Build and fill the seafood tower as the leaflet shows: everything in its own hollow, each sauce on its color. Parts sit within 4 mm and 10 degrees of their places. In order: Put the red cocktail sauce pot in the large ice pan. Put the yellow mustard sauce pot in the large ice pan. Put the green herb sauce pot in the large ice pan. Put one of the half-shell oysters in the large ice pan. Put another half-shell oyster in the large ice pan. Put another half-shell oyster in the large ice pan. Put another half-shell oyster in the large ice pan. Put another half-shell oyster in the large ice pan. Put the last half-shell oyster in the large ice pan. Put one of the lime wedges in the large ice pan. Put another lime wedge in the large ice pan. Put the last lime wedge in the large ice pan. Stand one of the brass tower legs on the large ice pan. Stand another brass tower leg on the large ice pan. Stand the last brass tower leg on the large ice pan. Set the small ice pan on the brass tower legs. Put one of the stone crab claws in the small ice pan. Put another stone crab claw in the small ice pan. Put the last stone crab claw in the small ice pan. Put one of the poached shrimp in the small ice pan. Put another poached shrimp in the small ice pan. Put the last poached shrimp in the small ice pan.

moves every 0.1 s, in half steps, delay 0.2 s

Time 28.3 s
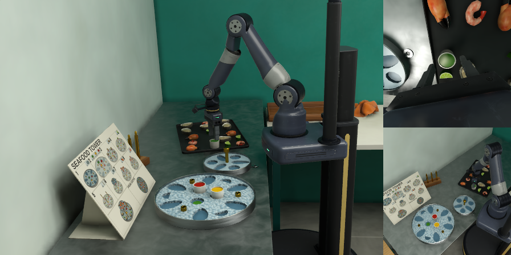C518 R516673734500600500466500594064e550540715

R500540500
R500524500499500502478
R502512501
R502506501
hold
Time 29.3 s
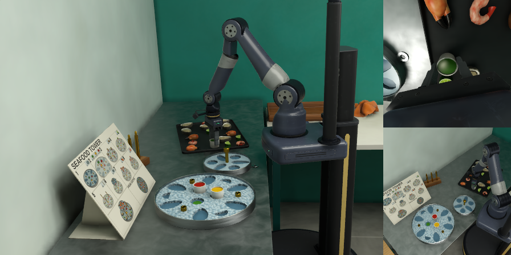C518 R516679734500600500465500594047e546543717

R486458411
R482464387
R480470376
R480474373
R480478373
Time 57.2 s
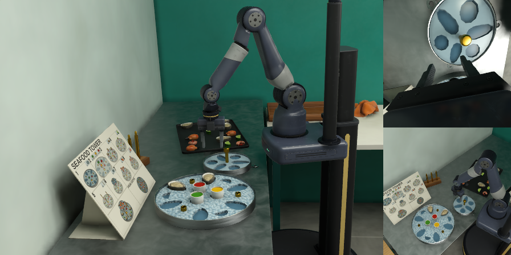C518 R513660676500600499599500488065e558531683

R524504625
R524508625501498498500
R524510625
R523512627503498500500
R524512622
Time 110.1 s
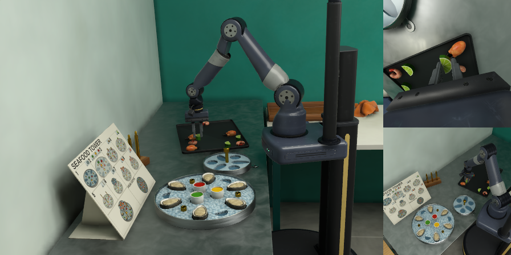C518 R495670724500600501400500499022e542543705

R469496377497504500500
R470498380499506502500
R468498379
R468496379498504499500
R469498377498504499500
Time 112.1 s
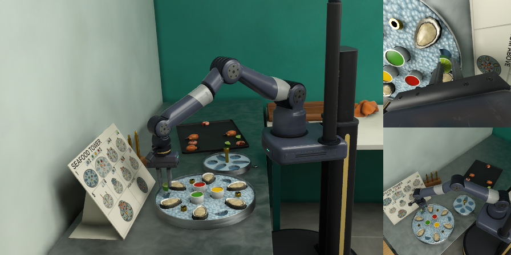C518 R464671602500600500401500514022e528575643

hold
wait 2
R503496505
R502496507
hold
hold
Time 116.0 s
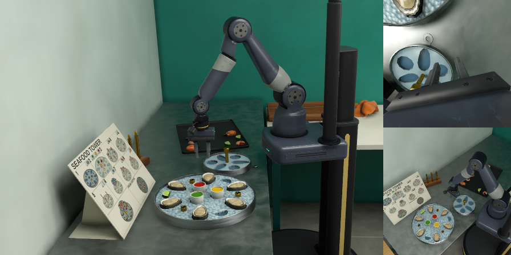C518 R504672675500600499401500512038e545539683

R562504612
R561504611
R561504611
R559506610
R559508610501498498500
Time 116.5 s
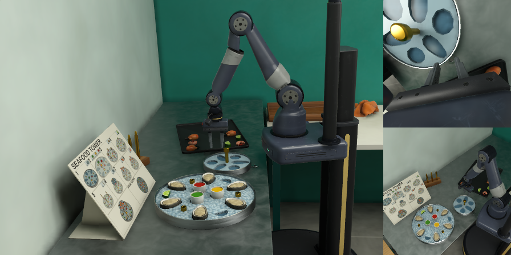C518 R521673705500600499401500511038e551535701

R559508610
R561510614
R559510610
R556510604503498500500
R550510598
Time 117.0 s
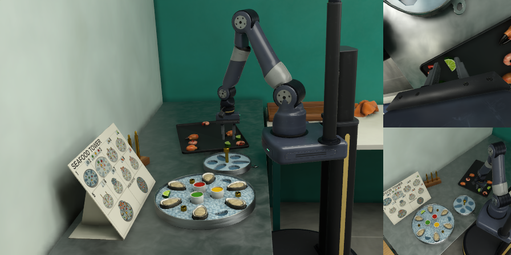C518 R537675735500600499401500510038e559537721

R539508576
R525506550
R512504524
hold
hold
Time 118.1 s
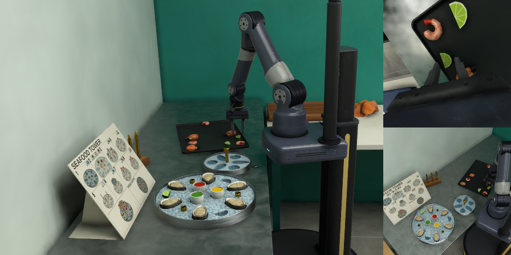C518 R548678755500600500400500509038e565540732

hold
hold
R501512498
R501522498
R501524498
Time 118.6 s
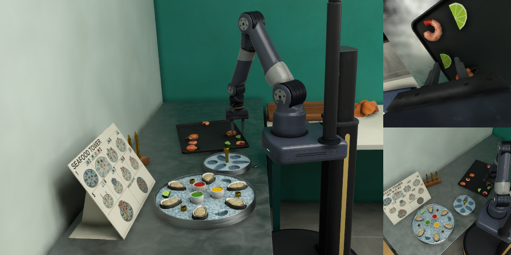C518 R547678754500600500400500509038e564540732

R501520498500500500481
R500514500
R500508500
hold
hold
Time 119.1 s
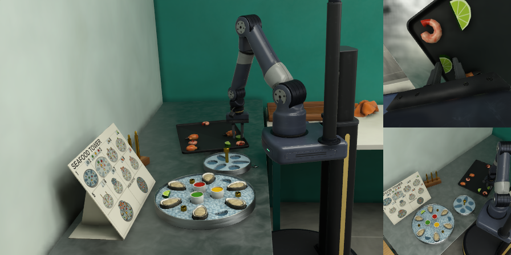C518 R547683754500600500400500509024e561544735

hold
R501502498500500500496
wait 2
R500484497
R499464492500502500500
R493444467500508500500
R488432437500516500500
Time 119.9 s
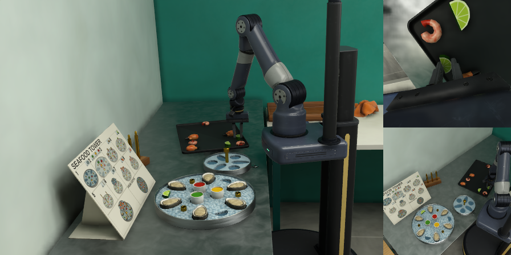C518 R547680753500600500400500510022e563541732

R483438408500530500500
R478450392499542502500
R477460383497552500500
R477468380497560500500
R476474378497564500500
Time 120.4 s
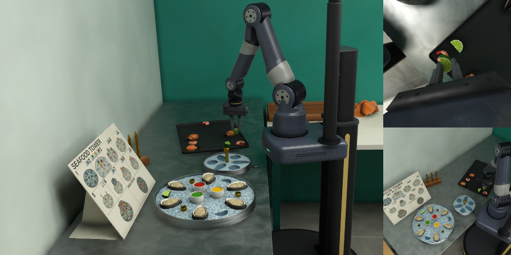C518 R542665729500600501408500540022e569529709

R476478378497564500500
R476484378497564500500
R476488375497564500500
R476492375497564500500
R474494373497564500500
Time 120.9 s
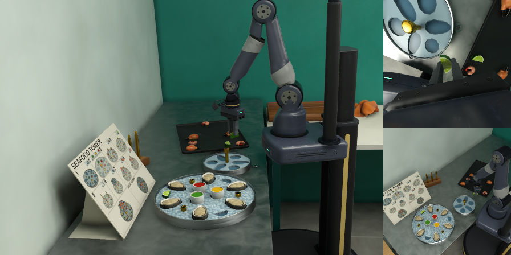C518 R536659696500600501447499585022e573525691

R476498372497566500500
R474502373497566500500
R475508376497564500500
R475514376497564500500
R475520376497564500500
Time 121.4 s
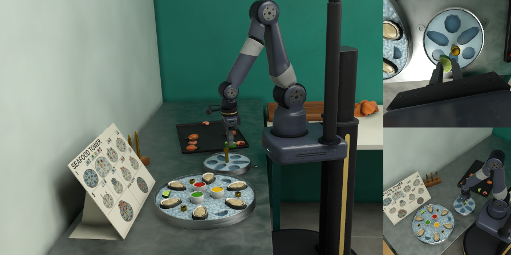C518 R530659663500600501504499600022e568527677

R475528379497562500500
R477536386497554500500
R480542398497546500500
R485538428497532500500
R490530454499520502500
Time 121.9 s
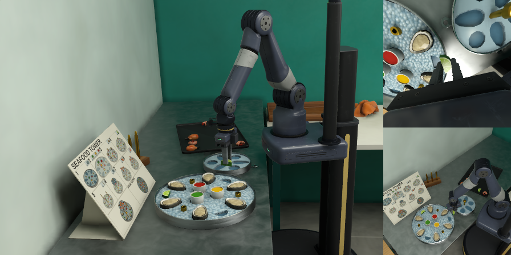C518 R524667632500600501554499584022e558536658

R496516479
hold
R499500502498500499500
hold
hold
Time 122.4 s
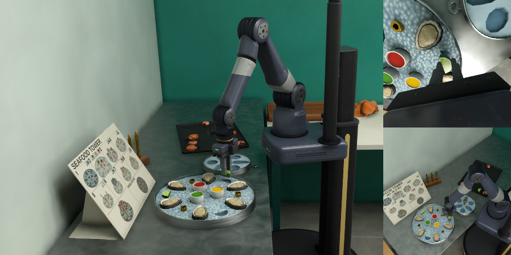C518 R522671625500600500561500579022e555540653

hold
hold
R502498504
R503498505
hold
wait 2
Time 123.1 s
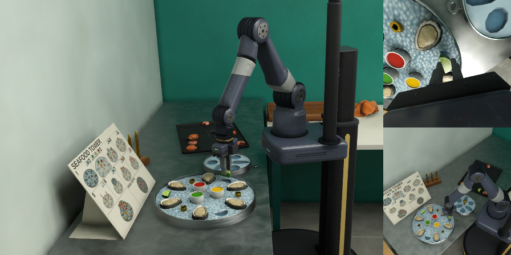C518 R523671626500600500561500579022e555540653

R502512501500502500500
R502524501
R500528500
R502522501
R502518501
R502514501
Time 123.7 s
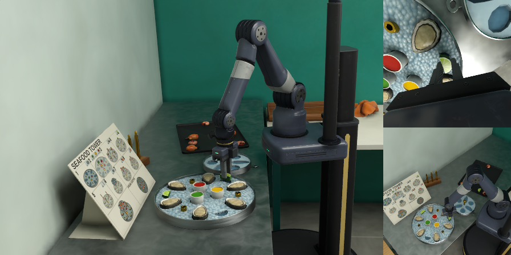C518 R523676626500600500562500579022e552543650

R500510503
R500504503500500500513
hold
hold
R502500501
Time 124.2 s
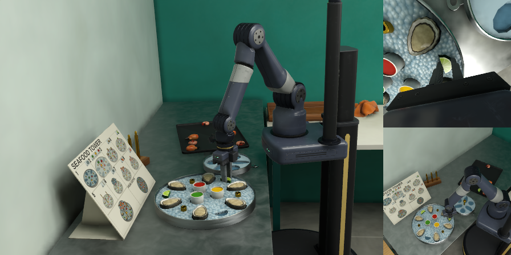C518 R523679626500600500562499579028e551545649

hold
hold
hold
R500480503
R500458510499502502500
R504440541499506502500
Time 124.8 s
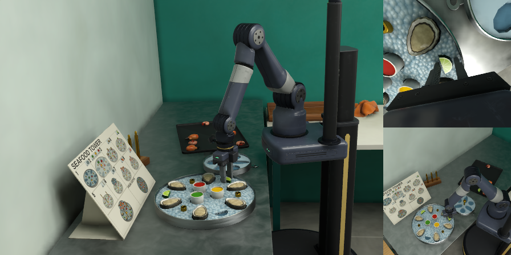C518 R523679626500600500562499579035e552544650

R506430576500510500503
R510442604501516498500
R513458619500522500500
R513472629500526500500
R512480634500526500500
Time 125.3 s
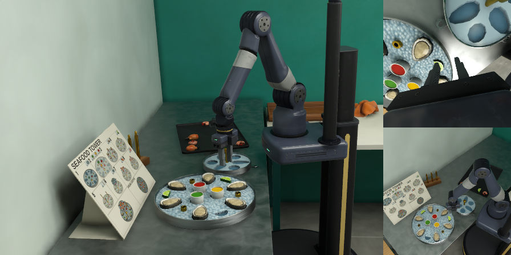C518 R524664643500600500569500572038e562531668

R511490635503526500500
R512496634503528500500
R512502631503528500500
R511508633503528500500
R512516631503526500500
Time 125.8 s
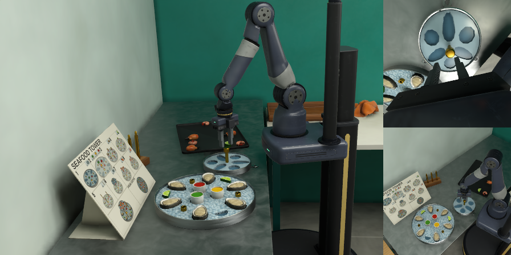C518 R527660679500600499585500553038e567527686

R513522632503526500500
R512530631502528501500
R510538630502528501500
R510548620503524500500
R509554606503522500500
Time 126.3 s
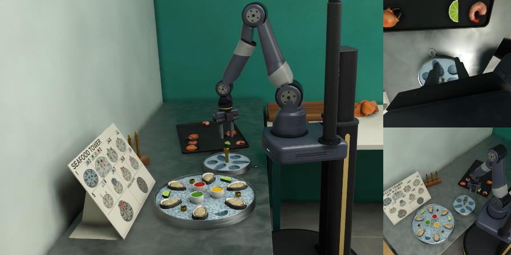C518 R530666713500600499595501530038e561531704

R507550579503516500500
R504536546503510500500
R501518521
R499506507
hold
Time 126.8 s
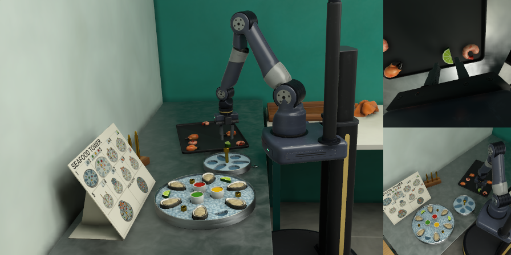C518 R532677734500600500599500515038e554539719

hold
hold
hold
R501500498
R500500497
hold
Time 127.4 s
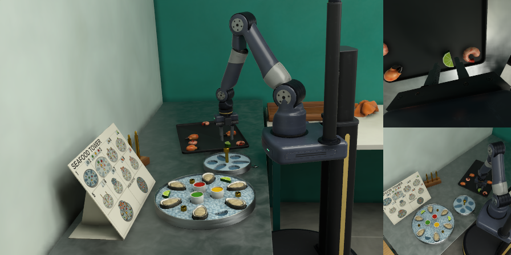C518 R532678734500600500599500515038e554539719

hold
hold
R502510501
R503520502
R502522501500498500500
R501520498500498500481
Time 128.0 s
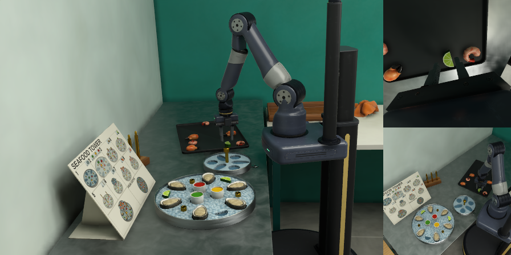C518 R532679734500600500599500515038e552541720

R500514500
R502508501
hold
hold
hold
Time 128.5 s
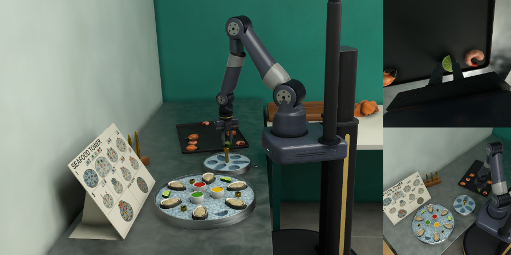C518 R532683734500600500599500516022e549543722

R501484498500500500496
R501462496
R498434473500496500500
R495418448498492499500
R493424418498484499500
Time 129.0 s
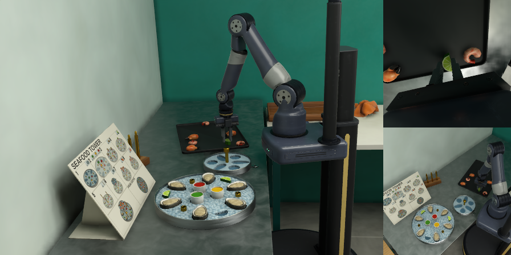C518 R532675732500600500599500517022e555537716

R489442397500478500500
R488456382500470500500
R488468376497464500500
R486476375497460500500
R487482373498458499500
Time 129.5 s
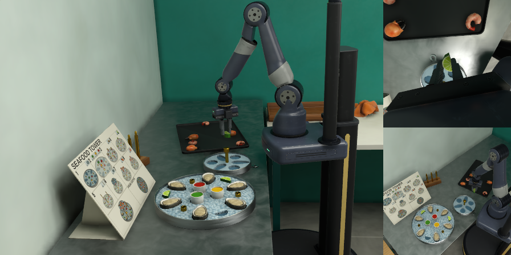C518 R529660705500600501592500539022e567527695

R487488371498456499500
R487492373497458500500
R486496375496458499500
R486498372496456499500
R485500369497456500500
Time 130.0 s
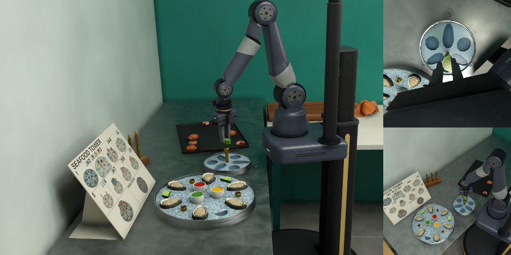C518 R525657671500600501570499571022e569527681

R487504371498458499500
R486506372498458499500
R486508375497458500500
R486510375497456500500
R484512374498456499500
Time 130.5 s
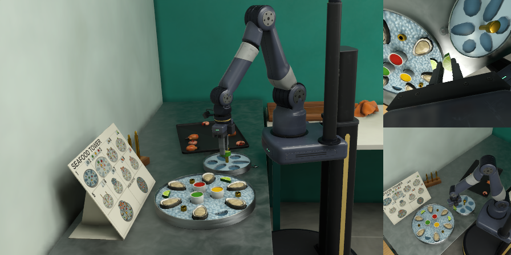C518 R522658636500600501537499593022e563532665

R486514372498458499500
R486516372497458500500
R488518376497458500500
R486520375499458502500
R486522375499460502500
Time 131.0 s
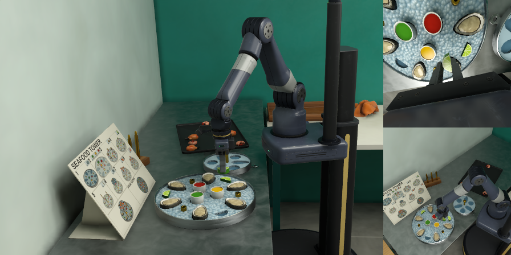C518 R518661602500600500498500600022e558543645

R488526376498462499500
R487528386498468499500
R487528396497476500500
R492524420499484502500
R495518451499490502500
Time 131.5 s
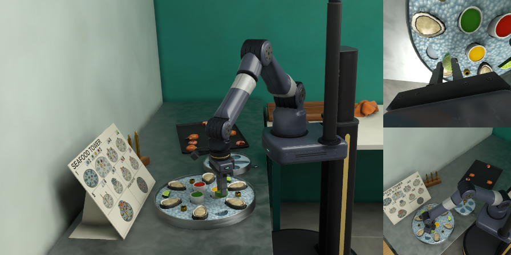C518 R514668570500600501467500594022e554561626

R497508478
R499502494
hold
hold
hold
hold
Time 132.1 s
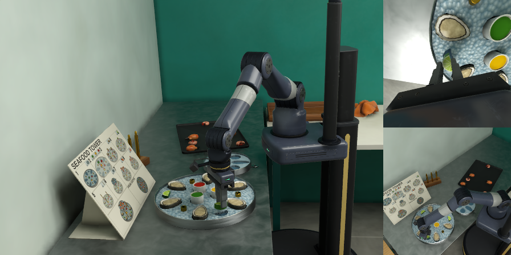C518 R514671563500600500463500593022e554567622

R502496504
hold
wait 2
R500512503500498500500
R499526504
R498528503
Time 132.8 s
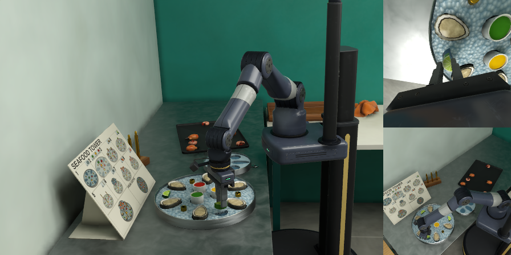C518 R514672563500600500462500593022e554567622

R499522502
R502518501
R502514501
R502508501
R500504503500500500513
